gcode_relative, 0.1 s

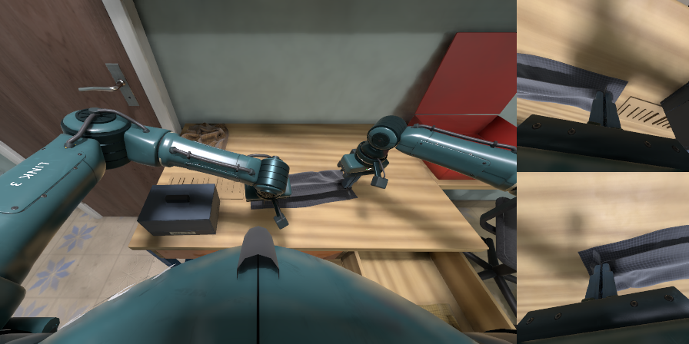R 461 -282 839, 9 3 -100, -16 99 1, 2. L 416 -20 832, 39 3 -92, -10 100 -1, 2. Base. Head 0 49. Camera 107 0 1297, 66 0 -75, 0 -100 0

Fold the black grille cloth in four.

T1 G91 G1 X-0.9 Y-2.5 Z-1.9 A-0.6 B3.8 C0.0 S0.0
T2 G91 G1 X-0.5 Y-1.2 Z-4.0 A0.0 B0.0 C0.0 S0.0
